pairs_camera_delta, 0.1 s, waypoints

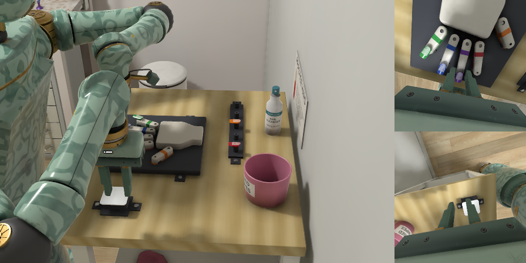R -152 109 945, 2 82 57, -100 -3 8, 27. L -182 -1 1204, 3 82 57, 1 57 -82, 23. Base. Camera 725, -2 -82 -57

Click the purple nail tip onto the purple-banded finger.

R: position x=+0 y=-1 z=+0 rotation rx=+0.0 ry=-0.2 rz=-0.2 | L: position x=-1 y=-8 z=-5 rotation rx=-0.3 ry=-0.1 rz=-0.1 | base forward=+0 left=+0 turn_left=+0.0
